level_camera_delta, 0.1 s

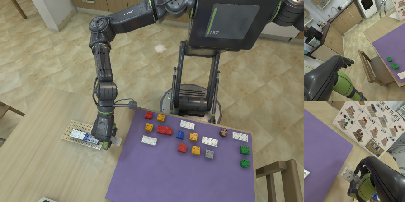R -171 683 242, 3 100 -3, -25 -2 -97, 11, tips 18 28 107, 18 64 108, 6 45 63, -10 42 56, -22 42 52. L 547 433 241, 0 100 0, 11 0 99, 96, tips 15 12 123, 21 -106 124, 4 -106 125, -13 -107 122, -28 -104 102. Base. Camera 738, -1 85 53, 100 1 0

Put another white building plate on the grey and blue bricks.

R447499508500500500489t500511495i502489495m500500501r500500500l501500501 L500500500500500500500 B500500500
